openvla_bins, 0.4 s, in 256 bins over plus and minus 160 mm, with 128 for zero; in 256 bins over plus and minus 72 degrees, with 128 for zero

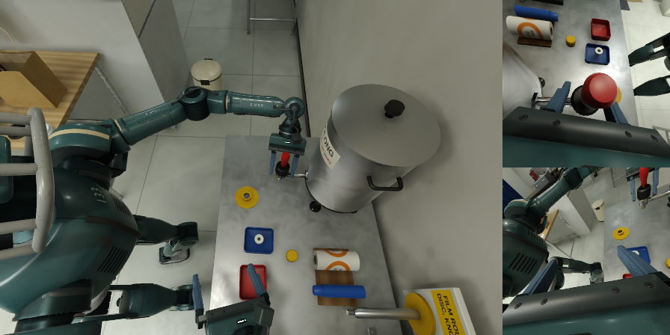R -56 231 497, -33 -50 80, 93 -3 37, 110. L 100 16 769, -13 93 33, -98 -17 9, 57. Base. Camera 839, 1 -48 -87

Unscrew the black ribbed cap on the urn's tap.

128 128 128 128 128 128 255 129 128 128 128 128 128 131 128 128 128
